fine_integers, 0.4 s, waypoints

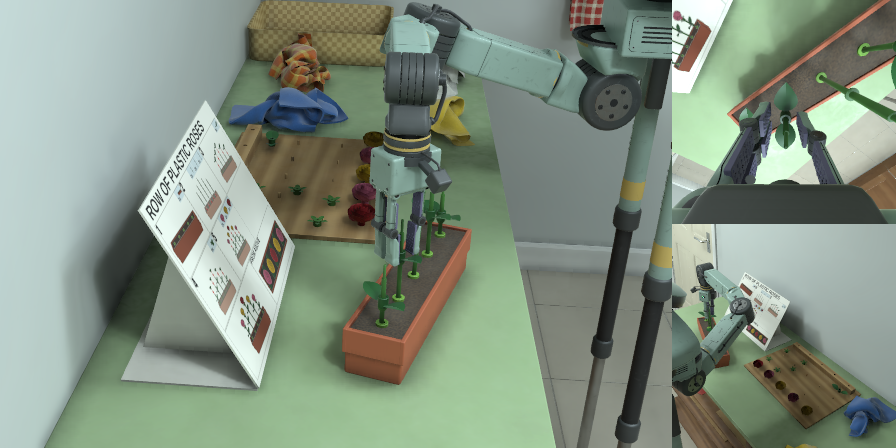R 577 468 162, 0 0 -100, -79 -61 0, 33. Base. Camera 603 1711 806, 5 -89 -44, -100 -7 3
57702,46760,16188,-28220,13799,-25,3276,0,0,0

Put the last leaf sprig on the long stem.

57829,46516,22183,-28145,13928,-14,3274,-7,0,0
